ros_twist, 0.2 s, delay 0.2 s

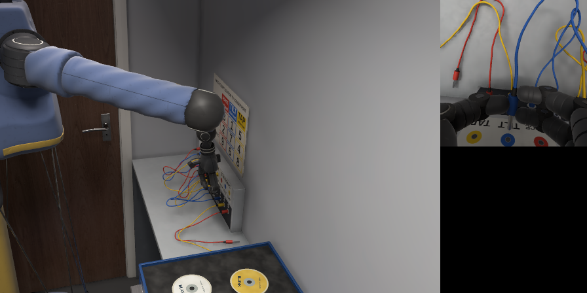R 693 -303 159, 11 -2 -99, 13 99 0, 7, tips 0 -17 158, 15 13 160, -15 13 160. Base. Camera -64 -1661 1144, 45 77 -45, 88 -48 6

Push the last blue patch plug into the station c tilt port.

twist: {linear: {x: 0.004, y: 0.001, z: -0.002}, angular: {x: 0.00, y: 0.00, z: 0.00}}
gripper: {position: 0.000}
thumb: {thumb_x: 0.000, thumb_y: 0.000, thumb_z: 0.000}
index: {index_x: 0.000, index_y: 0.000, index_z: 0.000}
middle: {middle_x: 0.000, middle_y: 0.000, middle_z: 0.000}
cmd_vel: {linear: {x: 0.000, y: 0.000}, angular: {z: 0.00}}
